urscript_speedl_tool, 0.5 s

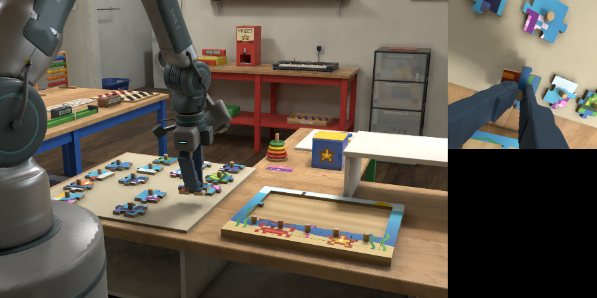R -67 400 1142, 4 99 14, 24 -15 96, 9. Base. Camera 461, 0 27 96, 100 0 0

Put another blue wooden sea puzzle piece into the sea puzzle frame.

speedl(in_tool([-0.149, -0.045, -0.015, -0.01, 0.21, -1.35]), a=5)
rq_move(255)
set_base([0.000, 0.000, 0.000])
